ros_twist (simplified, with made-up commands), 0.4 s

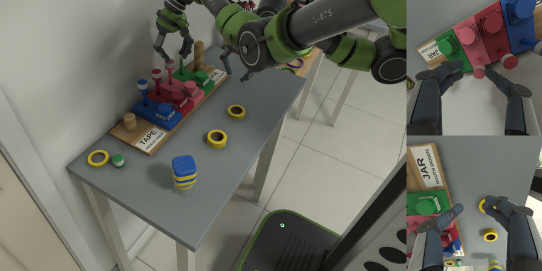R 469 -117 113, 0 0 -100, -100 -1 0, 38, tips 0 -28 145, 12 27 146, -12 27 146. L 649 -29 161, -2 -6 -100, 50 87 -6, 37, tips 0 27 145, 12 -27 146, -12 -27 147. Base. Camera 135 650 689, 35 -59 -72, -84 -53 3

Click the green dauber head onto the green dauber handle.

right_twist: {linear: {x: 0.000, y: 0.000, z: 0.000}, angular: {x: 0.00, y: 0.00, z: 0.00}}
right_gripper: {position: 0.037}
right_thumb: {thumb_x: 0.000, thumb_y: 0.000, thumb_z: 0.000}
right_index: {index_x: 0.000, index_y: 0.000, index_z: 0.000}
right_middle: {middle_x: 0.000, middle_y: 0.000, middle_z: 0.000}
left_twist: {linear: {x: 0.000, y: 0.000, z: 0.000}, angular: {x: 0.00, y: 0.00, z: 0.00}}
left_gripper: {position: 0.037}
left_thumb: {thumb_x: 0.000, thumb_y: 0.000, thumb_z: 0.000}
left_index: {index_x: 0.000, index_y: 0.000, index_z: 0.000}
left_middle: {middle_x: 0.000, middle_y: 0.000, middle_z: 0.000}
cmd_vel: {linear: {x: 0.000, y: 0.000}, angular: {z: 0.000}}
